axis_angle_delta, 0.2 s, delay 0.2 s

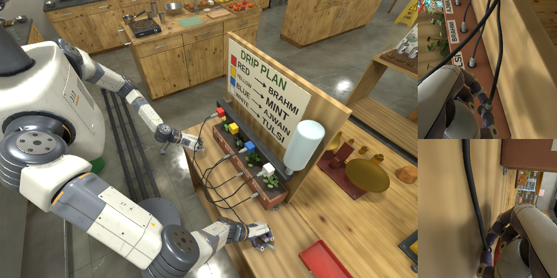R 578 -460 3, 33 -69 -64, 90 43 0, 1, tips 17 34 108, 19 55 108, 6 45 63, -10 43 56, -22 42 51. L 482 85 57, 68 35 -64, -46 89 0, 3, tips 17 -34 106, 19 -58 108, 7 -46 63, -10 -44 55, -22 -42 51. Base. Camera 342 -554 885, 18 61 -77, 94 -34 -5

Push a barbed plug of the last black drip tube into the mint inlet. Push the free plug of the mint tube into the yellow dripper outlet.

right position: 0.0 0.0 0.0; gripper: 0.0; thumb: 0.4 2.0 -1.3; index: 0.3 -1.5 -0.9; middle: 0.0 0.0 0.0; ring: 0.0 0.0 0.0; little: 0.0 0.0 0.0
left position: 0.0 0.0 0.0; gripper: 0.0; thumb: 0.1 -0.8 -0.4; index: 0.2 0.8 -0.5; middle: 0.0 0.0 -0.1; ring: 0.0 0.0 0.0; little: 0.0 0.0 0.0
base: 0.0 0.0 0.0
